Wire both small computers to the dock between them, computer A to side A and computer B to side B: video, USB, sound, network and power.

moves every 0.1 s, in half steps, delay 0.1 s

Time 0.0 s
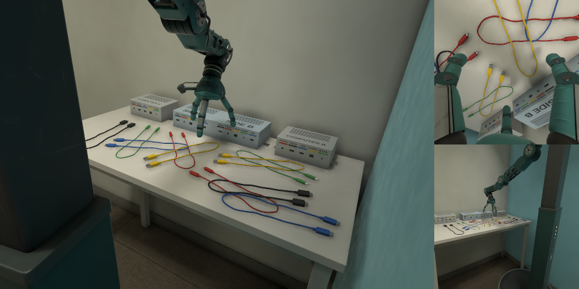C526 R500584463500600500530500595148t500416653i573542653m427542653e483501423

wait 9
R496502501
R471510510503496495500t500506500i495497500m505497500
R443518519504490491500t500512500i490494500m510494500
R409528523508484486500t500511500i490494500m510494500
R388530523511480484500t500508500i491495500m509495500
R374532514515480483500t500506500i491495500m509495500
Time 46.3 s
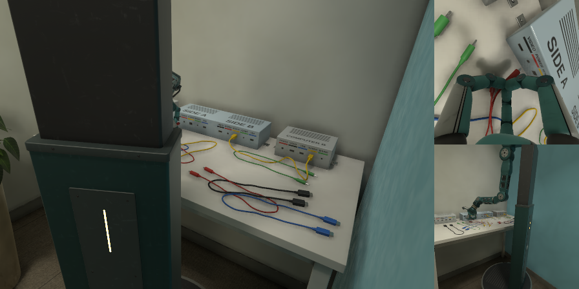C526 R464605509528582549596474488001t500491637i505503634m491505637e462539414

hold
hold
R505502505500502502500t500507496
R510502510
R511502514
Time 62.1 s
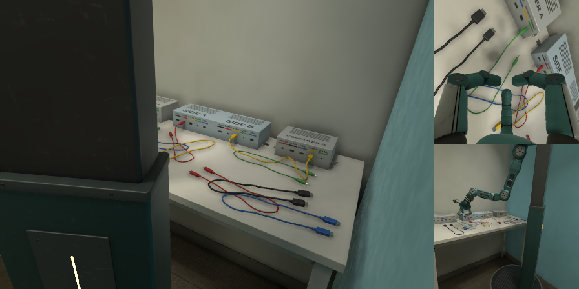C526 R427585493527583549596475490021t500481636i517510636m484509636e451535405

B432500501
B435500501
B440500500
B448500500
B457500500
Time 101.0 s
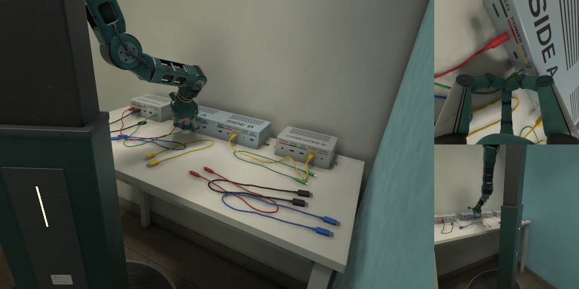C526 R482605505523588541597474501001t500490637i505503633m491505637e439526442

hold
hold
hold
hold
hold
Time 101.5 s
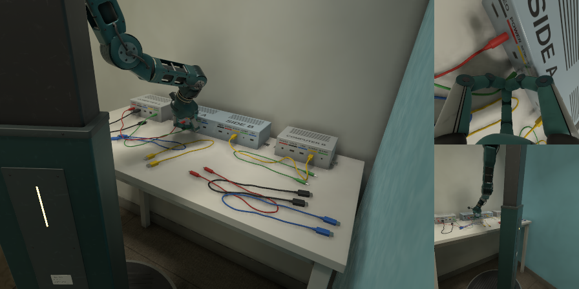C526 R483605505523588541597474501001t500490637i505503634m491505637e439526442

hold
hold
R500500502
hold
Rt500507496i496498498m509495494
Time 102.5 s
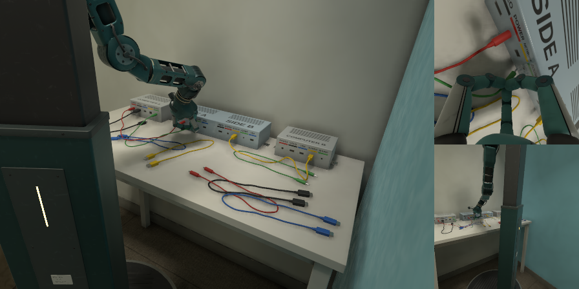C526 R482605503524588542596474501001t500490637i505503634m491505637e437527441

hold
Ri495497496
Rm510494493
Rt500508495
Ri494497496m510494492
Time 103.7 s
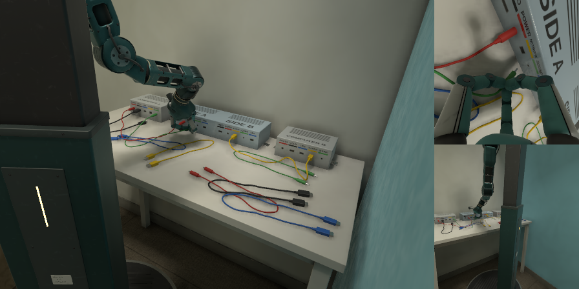C526 R481605501524588541596474501001t500490638i505503635m491505638e435528439

Ri492496494
hold
Rt500510493
hold
hold
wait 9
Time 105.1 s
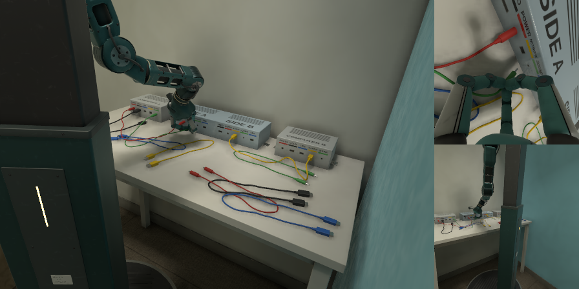C526 R480605501524588541596474501001t500490638i505503635m491505638e435528439

hold
hold
hold
hold
hold
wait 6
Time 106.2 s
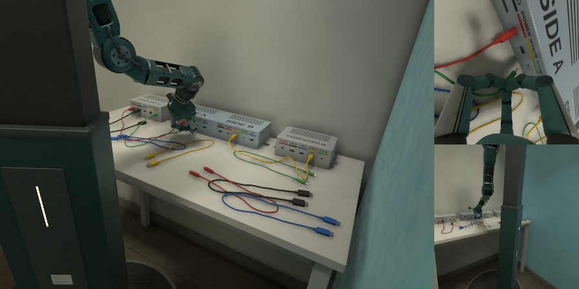C526 R480605501524588541596474501001t500490638i505503635m491505638e435528439

hold
hold
hold
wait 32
R500500500513506495500
R500502502527512493500
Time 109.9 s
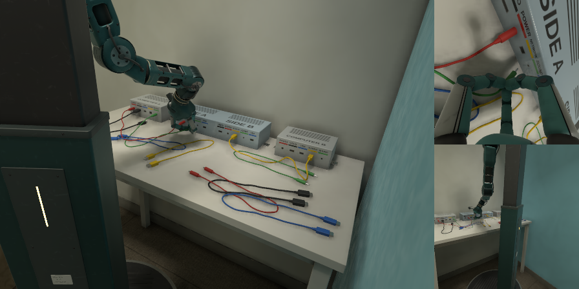C526 R481605502524588542596473500001t500490638i505503635m491505638e435528439

R498502500535516493500
R500500502535514493500
R500500500524510496500
hold
hold
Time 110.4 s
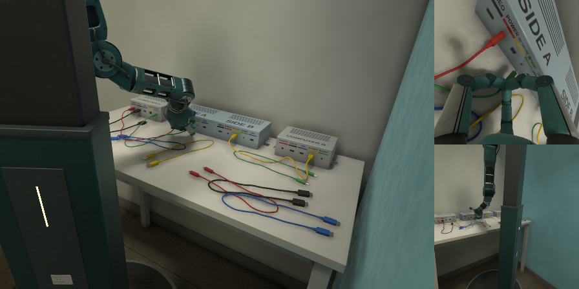C526 R481605502534573559594471483001t500490638i505503635m491505638e429530432

hold
hold
hold
R498500500
hold
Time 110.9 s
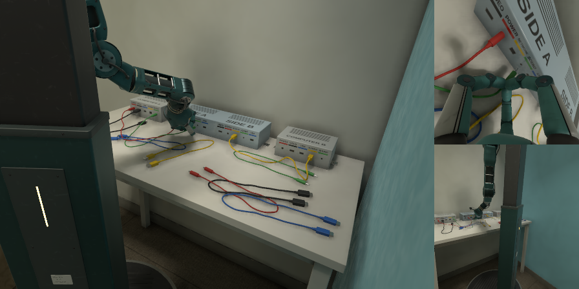C526 R481605502534573559594471483001t500490638i505503635m491505638e428530432

hold
hold
hold
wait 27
R501498504
R503498507
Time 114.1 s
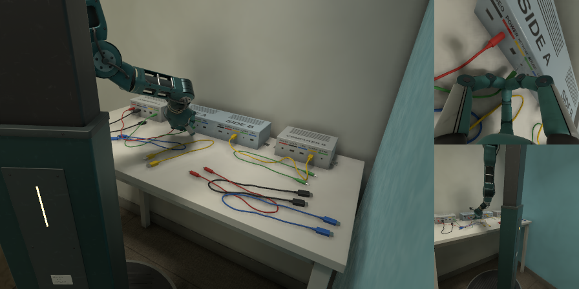C526 R481605502534573559594471483001t500490637i505503635m491505638e428530432

R504498509
R504498509
R506498509
R505498507
R506500509
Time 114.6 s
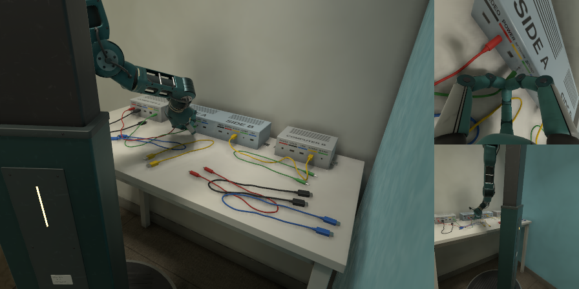C526 R482605505534573559594471483001t500490637i505503635m491505638e430530433

R504500509
R503500507
hold
hold
hold
hold
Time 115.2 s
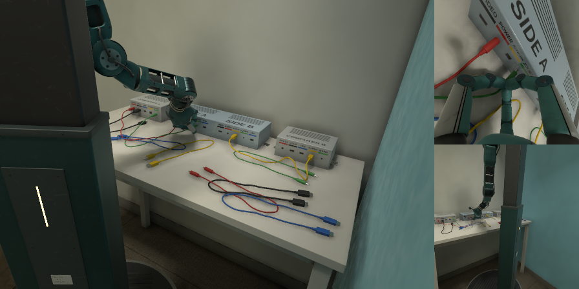C526 R482605506534574559594471483001t500490637i505503635m491505638e431529434

hold
hold
R508498509502498498500t500511492i490494492m514492488
R511498514t500516487i484491485m520488481
R514498518501498496500t500517486i483490483m521488479
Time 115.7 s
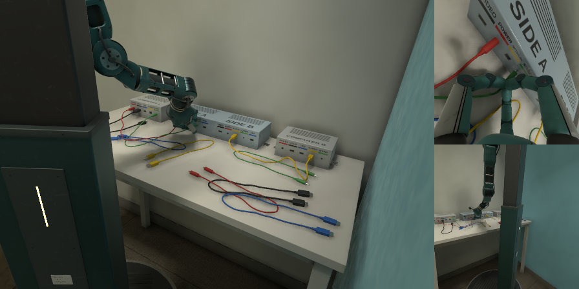C526 R483605506534573559594470483001t500490637i505503635m491505638e431529434

R516498521501498496500
R519498527
R520496529m522487479
R519494527504500497500i483490484
R519494523
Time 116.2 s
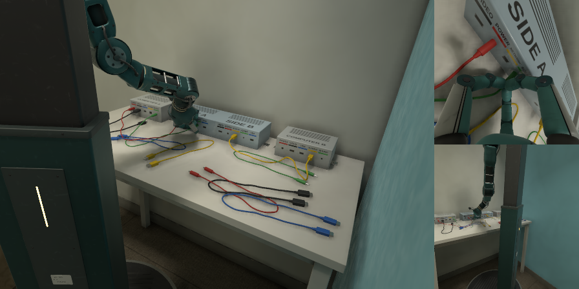C526 R484605508533573559594470485001t500490637i505503634m491505637e434529437

R511494514
R505496505
R500498498
R497498494
hold
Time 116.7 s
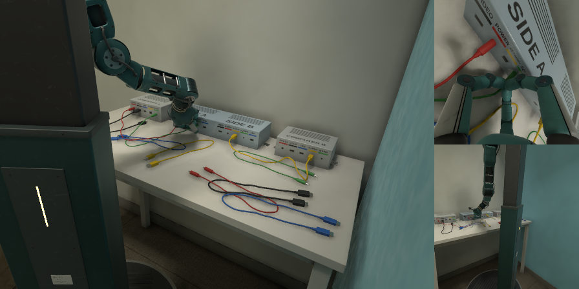C526 R484605508534572560594469484000t500490637i505503634m491505638e432529435

hold
R497500496
hold
hold
hold
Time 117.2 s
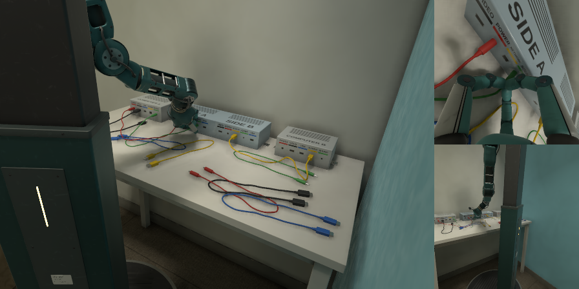C526 R484605507535572561594468484000t500491638i505503635m491505638e432529435

hold
hold
hold
hold
hold
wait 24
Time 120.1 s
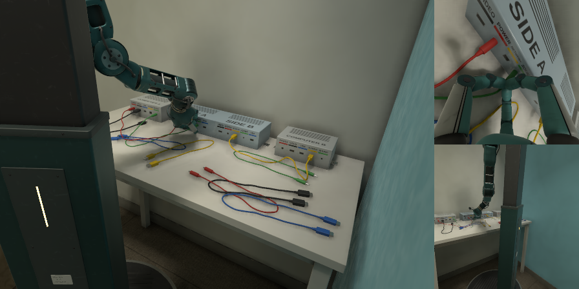C526 R483605507535572561594468484000t500491637i505503635m492505638e432529435

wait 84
Rt500517486
Rt500512490i488493488m516491485
Rt500501495i500500496m504498493
Rt500493499i509505500m494503498
Rt500491500i510506502m493504499
Rt500492501i508505503m492504501
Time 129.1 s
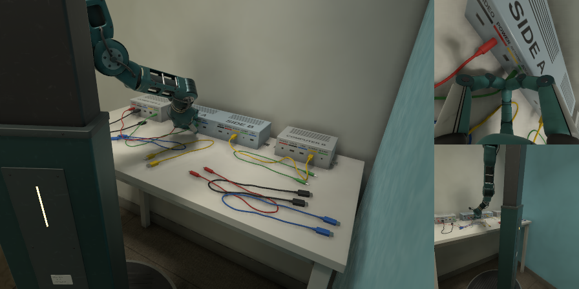C526 R484605507535572561593468484003t500489635i507504634m491505635e432529435

R498500498t500497500m496502501
Rm499500500
Rt500501500
R497496494
R491490485t500499500i502501500m499500500
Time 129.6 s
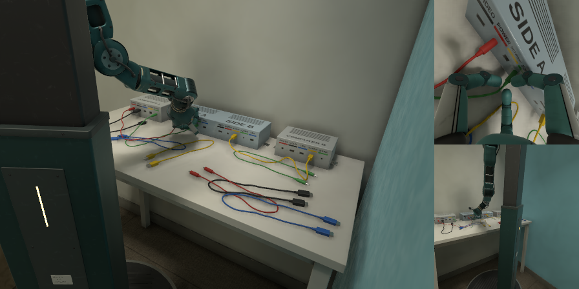C526 R483605507535572561594468484019t500482636i515509636m484509636e432529435

R487476476
R481462475
R462460493498500500500
R438468518494502503500
R408480542487504507500
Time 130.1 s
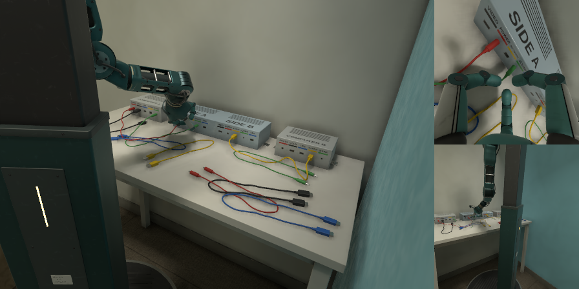C526 R479598503534572560594469484021t500481636i517510636m484509636e424531429

R388488556481504510500
R377494560476506513500
R375496560472508515500
R375500560473508517500
R379508558475506517500
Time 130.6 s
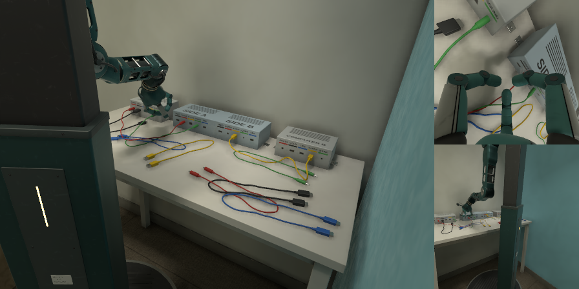C526 R451595516530584545595474484021t500481636i517510637m484509636e420531430

R394518551478504514500
R410526541484504511500
R438530528491502508500
R463526517
R483516507
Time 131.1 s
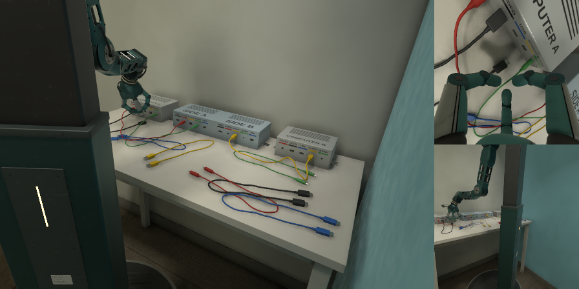C526 R425601527523593528597481484021t500481636i517510637m484509636e420529444

hold
hold
hold
hold
hold
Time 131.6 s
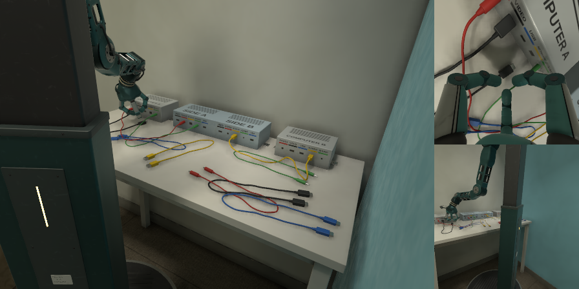C526 R423603528522593528597482484021t500481636i517510637m484509636e419528446

hold
R502500500
hold
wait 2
R500520502
R500542502
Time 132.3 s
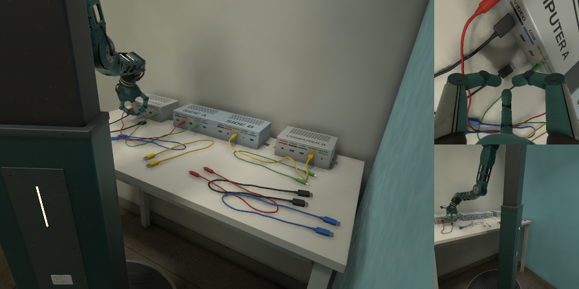C526 R423603528522593528597482484021t500481636i517510637m484509636e420528446

R500548502
R500540502
R500530500
R500518500t500503500i498499500m502499500
R500512498t500501499i498499499m501499499
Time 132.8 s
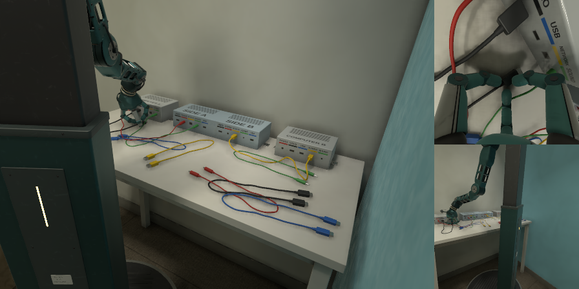C526 R424612529522593528597482484021t500481636i517510637m484509636e420527451

R500508498t500504498i494497497m506497497
R500508498t500503500i497498500m503498500
Rt500502499i496498498m504498498
Rt500506496i492495495m509495494
Rt500510494i488493493m513493491
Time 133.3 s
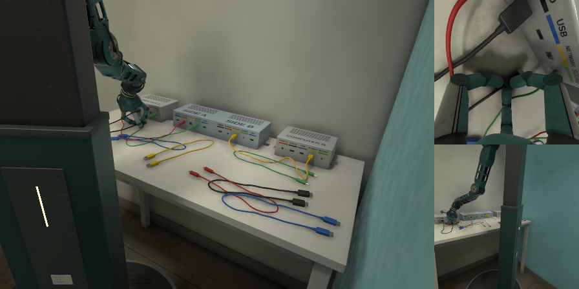C526 R424614529522593529597482484015t500484636i514508634m486508636e420527451

R500504500
Rt500508496m509495494
R500498500i495497499m510494494
R500494500t500508495
R500486500t500509495i494497498m511494493
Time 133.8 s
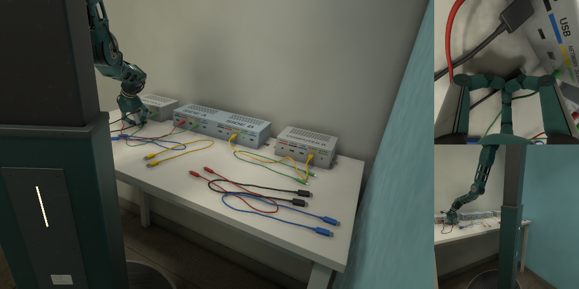C526 R424614529522593529597482484003t500488635i505503630m491505634e420527451

R500474500
R500460500t500508495m510494493
R500456498t500507496i496498498m509495494
R500460498
R500474498
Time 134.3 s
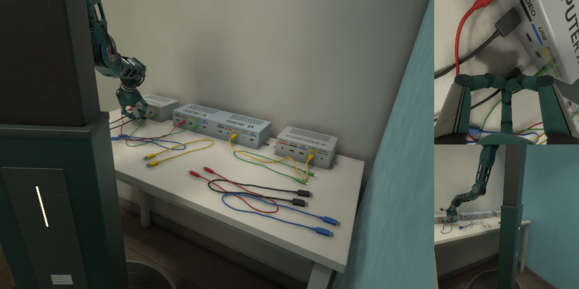C526 R423607529522593529597482484001t500489635i505503632m491505635e420528448

R500488502
Rm510494493
hold
Ri495497497
R505490495
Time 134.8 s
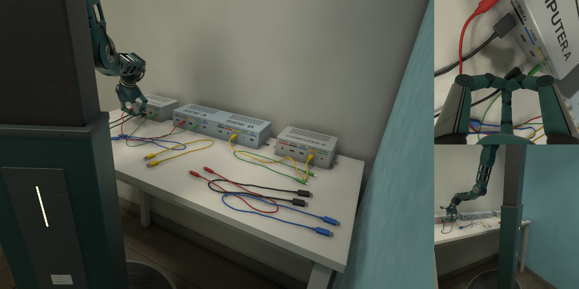C526 R424603529522593528597482484001t500490636i505503633m491505636e420528446

R516476487
R534468473
R551470458502498498500
R563478447505496493500
R568490442506494491500t500509495i494496496m511494492
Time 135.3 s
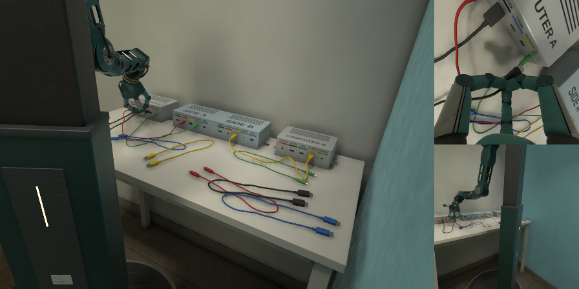C526 R430598524522593529597482485001t500490636i505503633m491505636e420530440

R569500444506494491500t500510494i493496495m512493490
R569506446507496493500t500511492i491495493m514492488
R569516454506496491500t500510493i493496494m513493490
R569530467506496491500t500508494i495497496m511494492
R559538491507496493500
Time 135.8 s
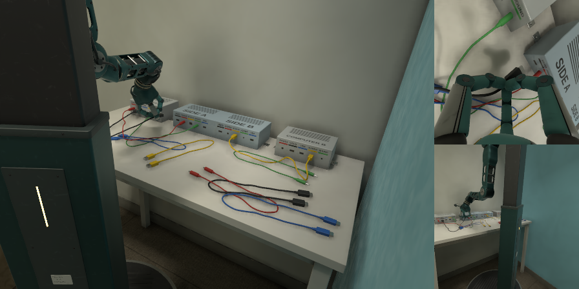C526 R447598510527589536596476488001t500490637i505503633m491505637e419531429

R542538518505498495500
R527530534t500509494i493496495m512493491
R517518534i494496496m511493491
R510506522t500508495i494497496m511494492
hold
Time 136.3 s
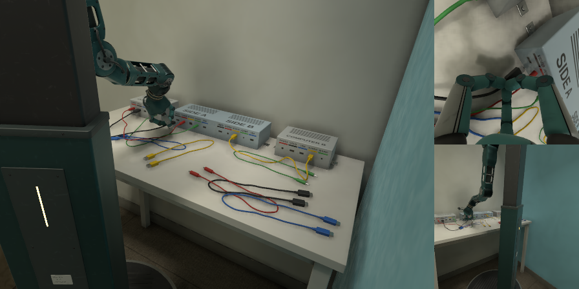C526 R458606513530587540595472489001t500490637i505503634m491505637e424530435

hold
hold
hold
hold
R503500506500496498500
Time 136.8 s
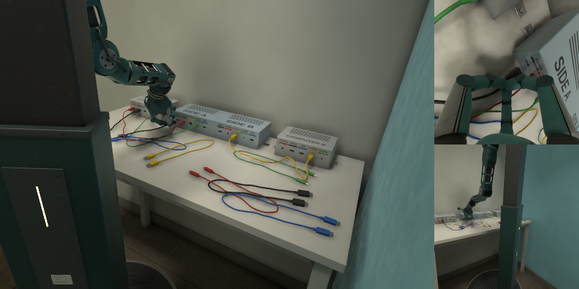C526 R458606514530587540595472489001t500490637i505503634m491505637e425530436

R506500511499492496500
R507498513
R506498511500496498500
R504500509500498500500
R503500507
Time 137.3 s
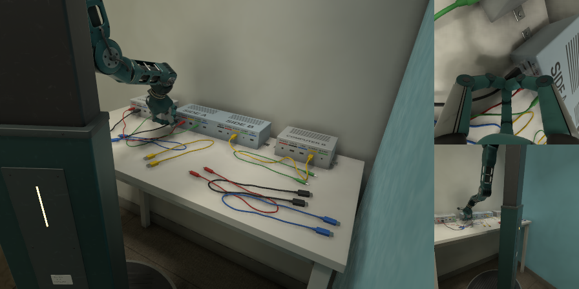C526 R460606516530586541595470493001t500490637i505503634m491505637e426530439

R506498509
R508498513t500509494i493496495m512493491
Rt500510493i492495494m513492489
Rt500511492i491495493m514492488
Rt500512491i490494492m515491487
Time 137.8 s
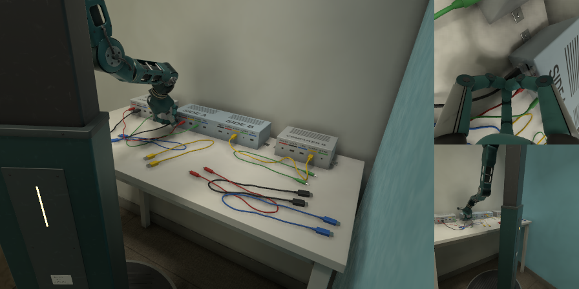C526 R460606517529587540595471493001t500490637i505503634m491505637e427529441

hold
hold
hold
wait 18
R509498515t500513490i488493490m517490485
R512498520t500516487i485491486m521488480
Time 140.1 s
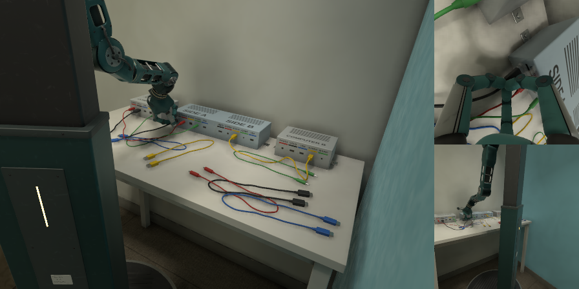C526 R460606518529587540595471493001t500490637i505503633m491505637e427529440

R517496523t500517487
R519496527t500517486m521488479
R522496530
R523494534i485491486
R525492534
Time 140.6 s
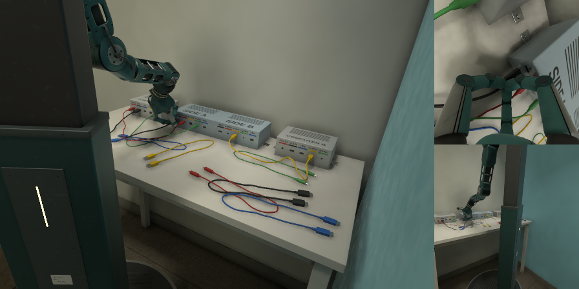C526 R461606518528587540596472494000t500490637i504502633m491505637e429528443

R522494530
R511498516t500517487
R503498506
R500500500
R497500496
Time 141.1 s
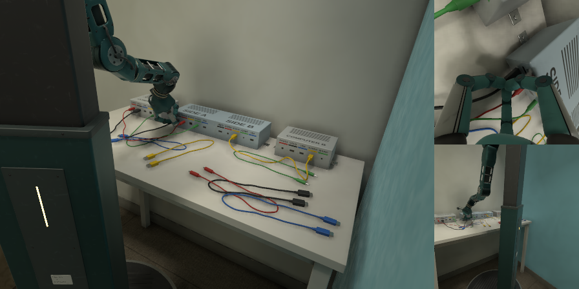C526 R461606519529586541595471493000t500490637i504502633m491505637e428529442

R497500494
Rt500516487i486492487m520489481
Rt500514490i489493490m517490485
Rt500515488i487492488m519489482
hold
Rt500510491i491495492m514492487
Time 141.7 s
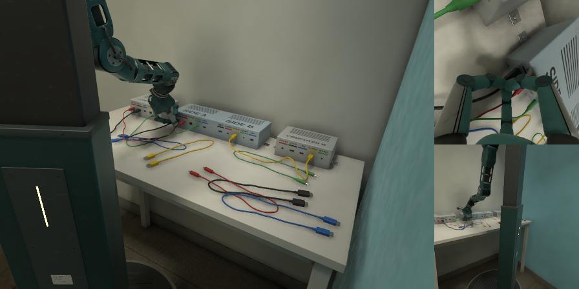C526 R461606519530586541595470493000t500490637i504503634m491505638e427529441

Rt500500496i502501499m503498494
Rt500493499i510506502m495503498
Rt500492500i510506503m493504499
Rm493504501
R500500500t500498501i505503502m494503502
Ri502501501m496502501
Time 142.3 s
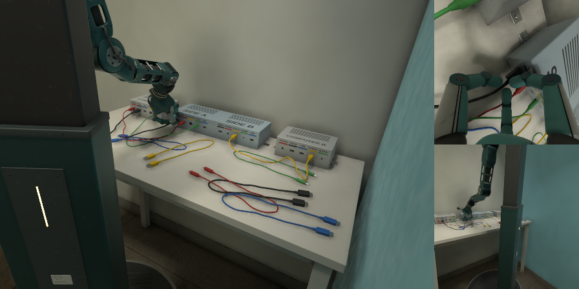C526 R461606518530586541595471493016t500483636i513508636m486508636e427529441

R500500500
R497496494
R493490485t500499500i501501500m498501501
R487476476m499500500
R484462468m501499500
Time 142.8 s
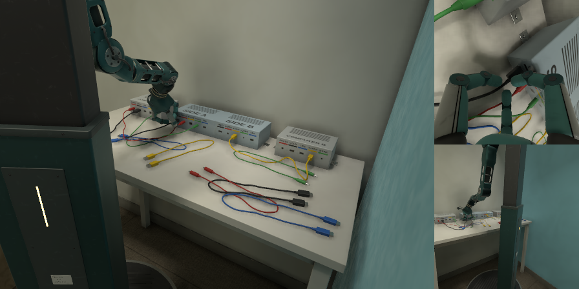C526 R460605517530586541595471493021t500482637i515509637m482510637e426529439

R488460458500492500500
R494468448498482500500
R497480443498458500500
R500490445498436500500
R502496447496424503500
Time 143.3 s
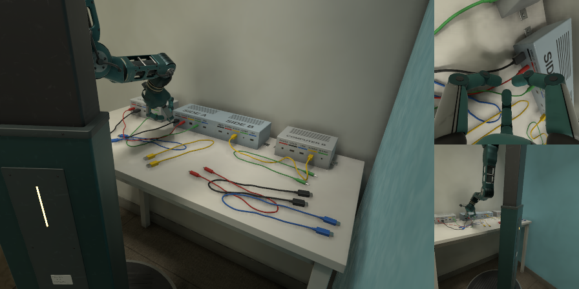C526 R457596506523587544595471507021t500482637i516509637m483510637e421531430

R501496453496422501500
R500498455499422494500
R500500457503424485500
R498502460506424478500
R497500462506424477500
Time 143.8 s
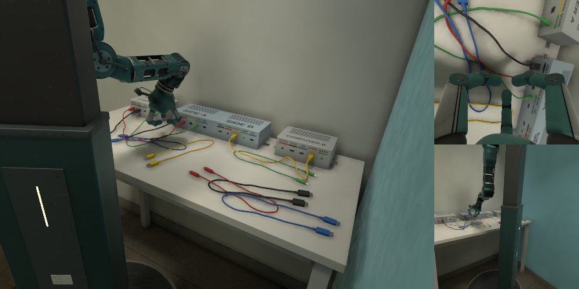C526 R456596494494587550568467565021t500482637i516509637m483510637e425531431

R498498466500424478500
R498500468496424480500
R500500469491424485500
R498500470488424490500
R499500472483424495500
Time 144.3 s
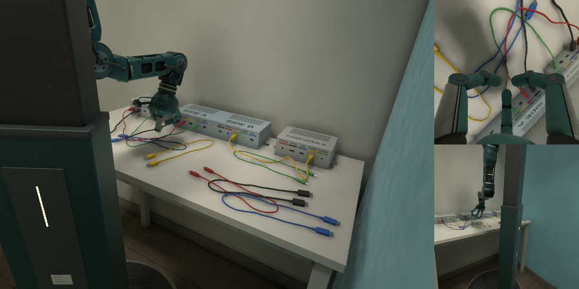C526 R455596484478589540506461592021t500482637i516509637m483510637e423531431

R498500470478424500500
R498500468475426507500
R498502466474428511500
R497504462481426506500
R495506460492422500500
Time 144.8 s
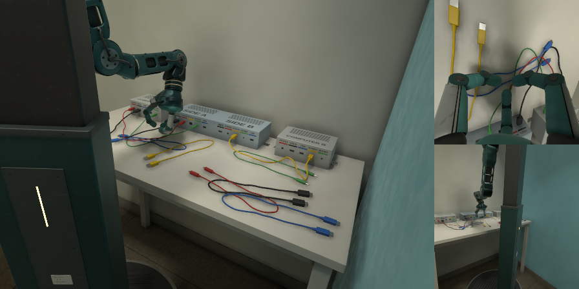C526 R455596475460592501447476581021t500482637i516509637m483510637e427530437

R492508457499422496500
R491512455501424496500
R493516454501430496500
R497518460501442496500
R498522466502466498500
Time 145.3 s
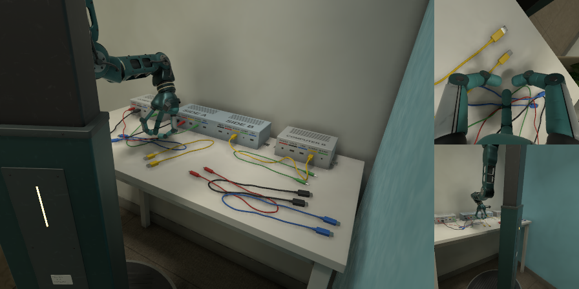C526 R453599463472592474407480531021t500482637i516509637m483510637e419531428

R497524472500486500500
R497516482
hold
hold
R500500500
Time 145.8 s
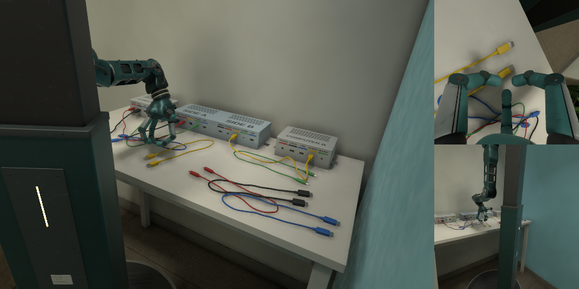C526 R453603457477592470403481516021t500482637i516509637m483510637e416531422

R500504500
R500520498502504500500
R501538496502510498500
R499546496500510498500
R500542498500506500500
R500530500
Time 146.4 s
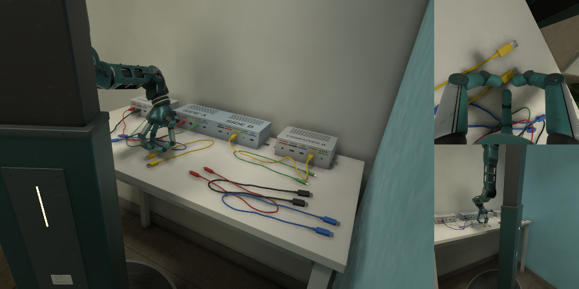C526 R453609456476593471404481520021t500482637i516509637m483510637e416531423

R500518500t500503500i497499500m503498500
R500510500t500501499i498499499m502499499
R500508500t500505497i494496496m506497496
Rt500508495i489494494m510494493
Rt500509494i487492492m512493491
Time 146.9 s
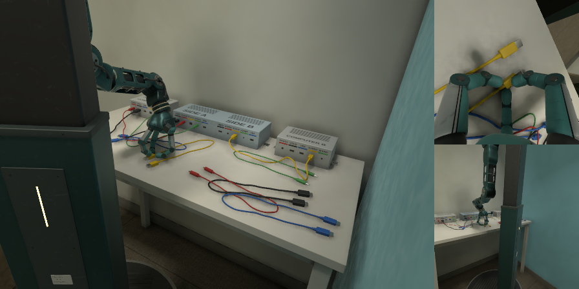C526 R453614456475593472404481521016t500484636i515509634m486508635e417531425

Ri491495496
Rt500508496i496498500m510494493
Rt500504498i499499502m505497497
Rt500506497i497498501m507496496
Rt500507496i495497499m509495494
